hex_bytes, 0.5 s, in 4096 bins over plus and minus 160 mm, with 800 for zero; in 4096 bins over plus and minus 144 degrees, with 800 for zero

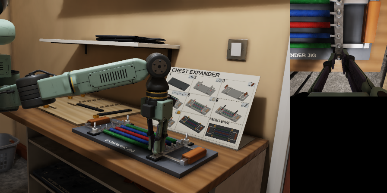R 47 295 766, 4 100 4, 75 0 -66, 17. Base. Camera 354, 1 19 98, 100 -5 0

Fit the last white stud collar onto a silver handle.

7F97F88BD800800800BAE800800800
